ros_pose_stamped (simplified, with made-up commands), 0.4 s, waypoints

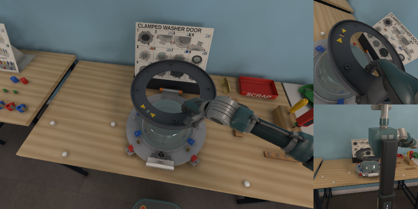R 479 -94 1015, -1 -1 -100, 87 50 -1, 63, tips 15 5 124, 24 84 125, 7 82 126, -10 43 56, -22 42 51. Base. Camera 127 3 1604, 56 8 -82, 13 -99 0
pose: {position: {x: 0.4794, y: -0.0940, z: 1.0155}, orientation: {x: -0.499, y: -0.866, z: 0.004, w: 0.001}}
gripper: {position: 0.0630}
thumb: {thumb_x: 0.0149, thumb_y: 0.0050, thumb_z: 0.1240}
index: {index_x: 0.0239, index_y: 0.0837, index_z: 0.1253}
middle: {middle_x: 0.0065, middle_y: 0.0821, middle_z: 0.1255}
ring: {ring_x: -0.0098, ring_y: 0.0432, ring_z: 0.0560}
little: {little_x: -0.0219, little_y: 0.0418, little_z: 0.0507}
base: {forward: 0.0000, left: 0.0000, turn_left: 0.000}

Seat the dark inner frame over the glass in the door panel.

pose: {position: {x: 0.4795, y: -0.0934, z: 1.0182}, orientation: {x: -0.500, y: -0.866, z: -0.007, w: -0.011}}
gripper: {position: 0.0479}
thumb: {thumb_x: 0.0178, thumb_y: 0.0398, thumb_z: 0.1192}
index: {index_x: 0.0225, index_y: 0.0661, index_z: 0.1231}
middle: {middle_x: 0.0057, middle_y: 0.0653, middle_z: 0.1197}
ring: {ring_x: -0.0100, ring_y: 0.0426, ring_z: 0.0558}
little: {little_x: -0.0215, little_y: 0.0418, little_z: 0.0506}
base: {forward: -0.0050, left: -0.0397, turn_left: -0.019}
